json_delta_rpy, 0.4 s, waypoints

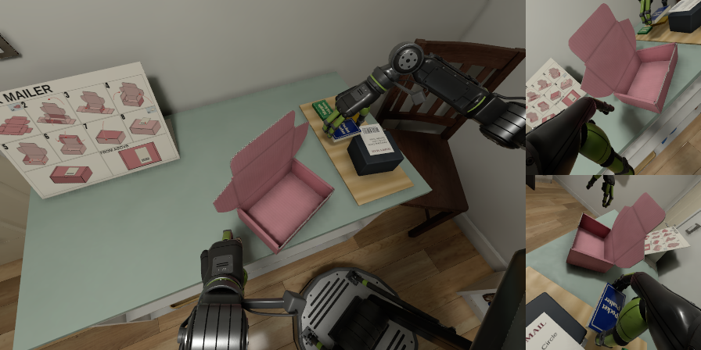R 506 -271 924, 2 -1 -100, 43 90 0, 84, tips 15 -2 124, 24 96 125, 6 97 125, -10 43 56, -22 42 51. L 438 217 935, 0 0 -100, -81 58 0, 96, tips 15 13 123, 24 -104 125, 6 -106 126, -10 -40 66, -22 -39 60. Base. Camera 344 233 1471, 35 -35 -87, -71 -71 0

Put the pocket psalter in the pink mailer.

{"right": {"position": {"x": -31.6, "y": 87.2, "z": 1.6}, "rotation": {"roll": 0.0, "pitch": 0.4, "yaw": 11.7}, "grip": 0.72, "thumb": {"thumb_x": 1.0, "thumb_y": 31.5, "thumb_z": -0.2}, "index": {"index_x": -1.1, "index_y": -17.7, "index_z": 1.0}, "middle": {"middle_x": -0.2, "middle_y": -15.7, "middle_z": -0.9}, "ring": {"ring_x": -0.1, "ring_y": -0.6, "ring_z": 0.2}, "little": {"little_x": 0.4, "little_y": 0.0, "little_z": 0.0}}, "left": {"position": {"x": 0.7, "y": 0.0, "z": -0.2}, "thumb": {"thumb_x": 0.1, "thumb_y": 0.0, "thumb_z": 0.1}, "index": {"index_x": -0.1, "index_y": -1.9, "index_z": -0.4}, "middle": {"middle_x": 0.1, "middle_y": -0.2, "middle_z": 0.0}, "ring": {"ring_x": -0.1, "ring_y": 0.0, "ring_z": 0.5}, "little": {"little_x": 0.1, "little_y": 0.0, "little_z": -0.1}}, "base": {"forward": 0.0, "left": 0.3, "turn_left": 0.0}}
